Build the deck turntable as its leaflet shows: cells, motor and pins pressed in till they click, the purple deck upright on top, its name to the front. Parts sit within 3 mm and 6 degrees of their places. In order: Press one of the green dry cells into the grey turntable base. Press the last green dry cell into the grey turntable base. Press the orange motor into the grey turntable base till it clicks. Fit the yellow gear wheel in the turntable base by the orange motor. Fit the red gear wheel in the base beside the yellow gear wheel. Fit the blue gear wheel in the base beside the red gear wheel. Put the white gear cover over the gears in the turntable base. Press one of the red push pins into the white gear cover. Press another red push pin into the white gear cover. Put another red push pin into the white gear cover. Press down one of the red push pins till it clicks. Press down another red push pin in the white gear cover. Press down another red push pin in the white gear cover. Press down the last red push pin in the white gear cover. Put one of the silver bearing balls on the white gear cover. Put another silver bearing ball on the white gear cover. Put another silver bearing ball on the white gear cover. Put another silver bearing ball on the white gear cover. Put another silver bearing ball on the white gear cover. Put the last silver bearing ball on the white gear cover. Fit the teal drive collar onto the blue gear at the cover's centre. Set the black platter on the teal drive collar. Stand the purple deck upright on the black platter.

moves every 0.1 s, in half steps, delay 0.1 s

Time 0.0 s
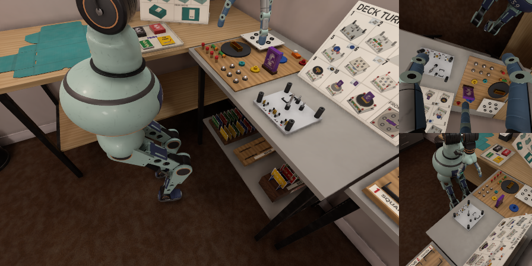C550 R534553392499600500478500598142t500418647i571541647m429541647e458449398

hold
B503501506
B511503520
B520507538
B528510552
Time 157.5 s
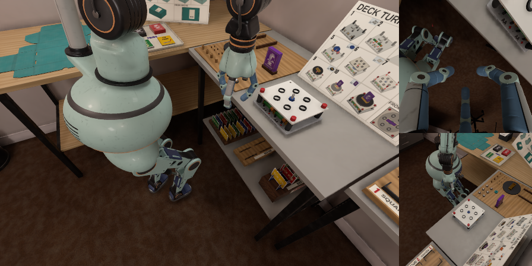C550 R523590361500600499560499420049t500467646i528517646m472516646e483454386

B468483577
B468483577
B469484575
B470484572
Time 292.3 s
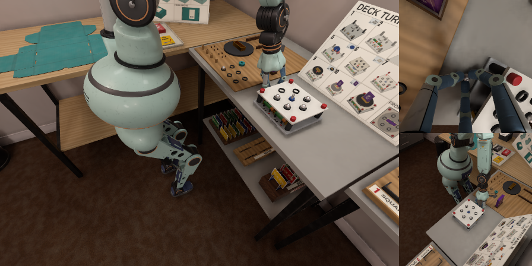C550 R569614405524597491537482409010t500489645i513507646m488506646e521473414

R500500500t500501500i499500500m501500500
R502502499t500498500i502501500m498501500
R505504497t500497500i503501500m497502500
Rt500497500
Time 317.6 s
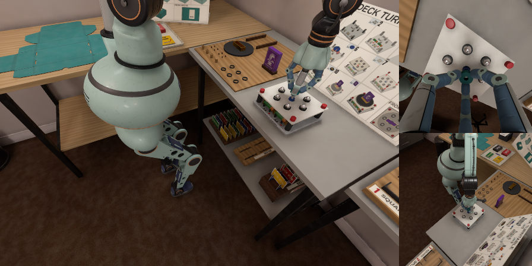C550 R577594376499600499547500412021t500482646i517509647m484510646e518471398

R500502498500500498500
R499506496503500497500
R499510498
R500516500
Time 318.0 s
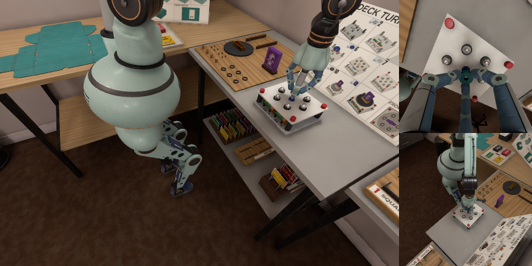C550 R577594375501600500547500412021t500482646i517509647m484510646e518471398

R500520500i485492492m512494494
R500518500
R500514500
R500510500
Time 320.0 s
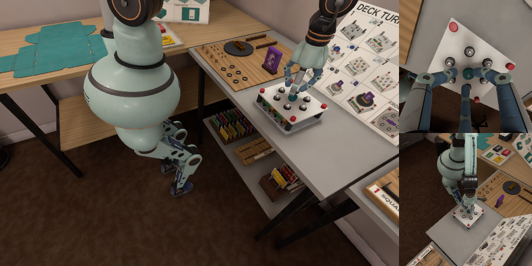C550 R576592379501600500547500412035t500475647i522512647m478513646e517470399

R476470595
R475484599500502502500
R474490603
R474496601
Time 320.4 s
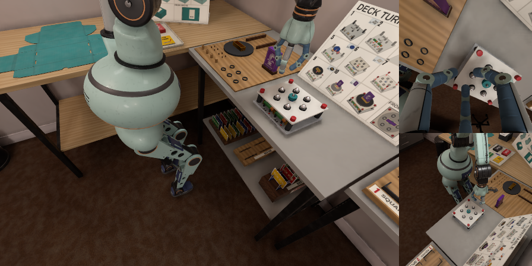C550 R571586400501600499546499411035t500475647i522512647m478513646e509463408

R474500601
R474504601
R474506603502502500500
R474508601
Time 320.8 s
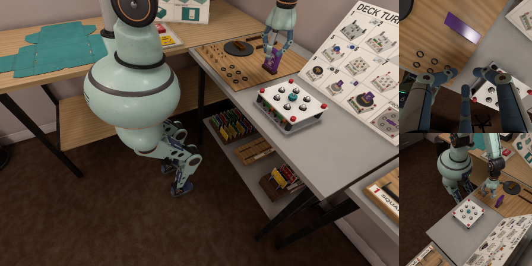C550 R565586422501600499546499411035t500475647i522512647m478513646e504461417

R475510599
R474514601
R474516601
R474516601
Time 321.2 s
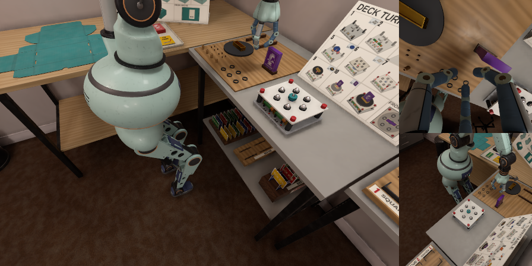C550 R559589445501600499545499411035t500475647i522512647m478513646e503462425

R475518599
R474522601501502502500
R475526599
R475532597
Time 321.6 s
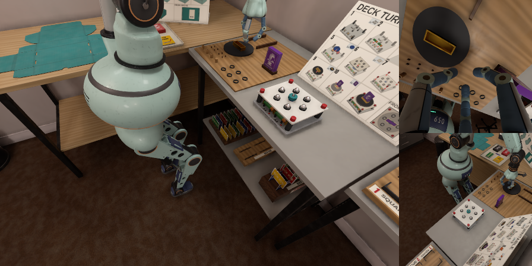C550 R554593467500600499545499410035t500475647i522512647m478513646e504465435

R476536593
R480538575
R487538548
R494530525
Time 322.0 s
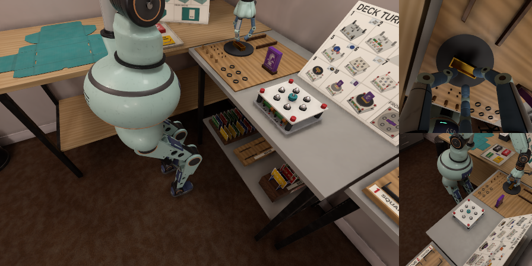C550 R549601485500600499545499410035t500475647i522512647m478513646e506472446

hold
hold
hold
hold
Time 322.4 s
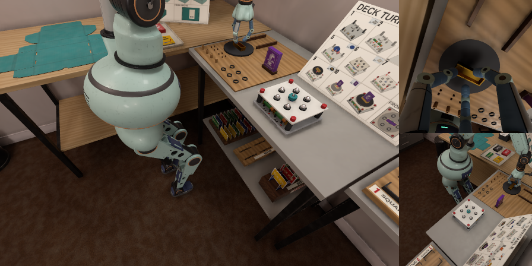C550 R549604487500600499545499410035t500475647i522512647m478513646e508475449

R500500500t500488500i510506500m490506500
R498502501
R498516501500502500500
R500528500
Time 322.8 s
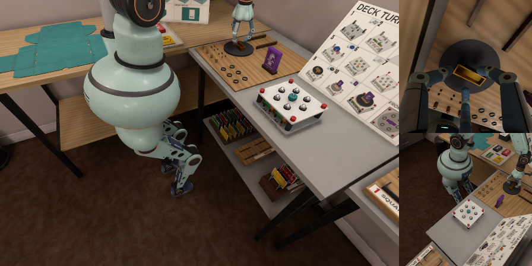C550 R549605487500600500544499410054t500464647i530517647m470517647e508475449

R500528500
R500522500
R500514500
hold
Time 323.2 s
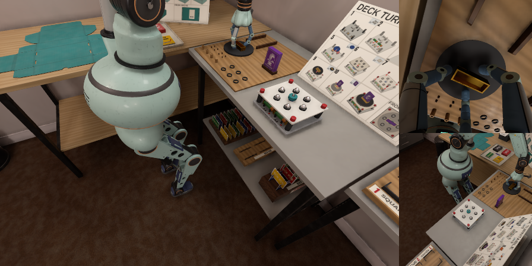C550 R549610487500600499544499410058t500463647i532518647m468519647e510478451

R500500500
hold
Rt500505500i495497500m504498500
hold
Rt500505500i495497500m504497500
Rt500505500i495497500m504497500
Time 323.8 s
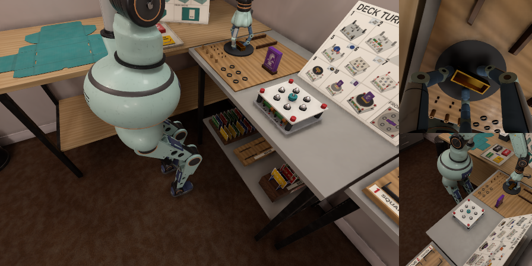C550 R549610487500600499544499410050t500467647i528516647m471517646e510478451

Rt500505500i495497500m504498500
Rt500500499i495497500m504498500
Rt500499500i495497500m504498500
Ri495497500m504498500
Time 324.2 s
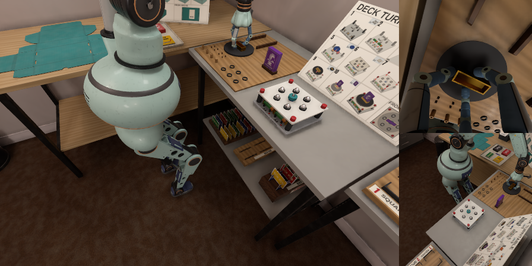C550 R549610487500600499544499410040t500469646i522513647m476514646e510478451

Ri495497500m504498500
Ri499500500m504498500
Rm504497500
Rt500506498i493496497m505497498
Rt500514495i482490491m515491492
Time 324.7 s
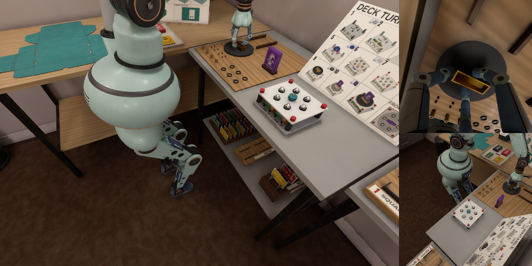C550 R549610487500600499544499410036t500469647i520511647m480511647e510478451

Rt500516494i478488488m519490489
Ri480490489
hold
Ri480492490
Rt500511496m519493491
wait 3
Ri479493490
R500498500
hold
hold
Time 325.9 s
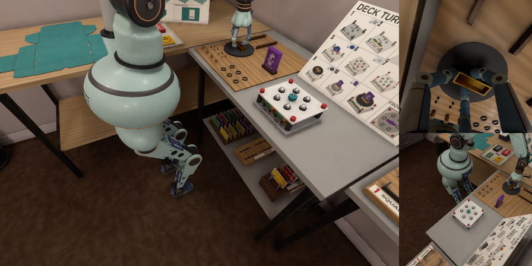C550 R549610487500600499544499410029t500474645i518509646m481509646e510478451

R500486498
R500470498i478493489m520494491
R501452494
R503436488
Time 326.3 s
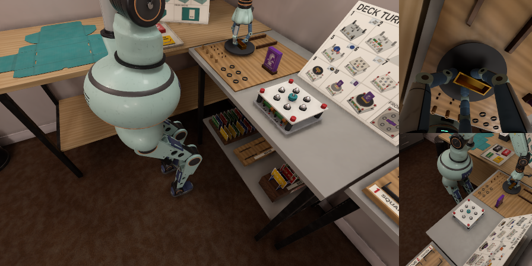C550 R549606487500600499544499410029t500475645i517510646m480510646e509477450

R506426473498500500500t500512495i476491486m523492488
R511420455t500514494i473489484m526491486
R517426438t500515493i471488482m528490484
R520434425
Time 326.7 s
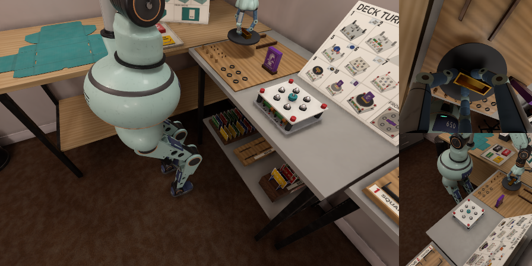C550 R551590479501600499544499410028t500476645i517510646m481510646e503468442

R522446415496500499500
R523456411t500514494m528490483
R524464407i471488481m529490483
R523472403
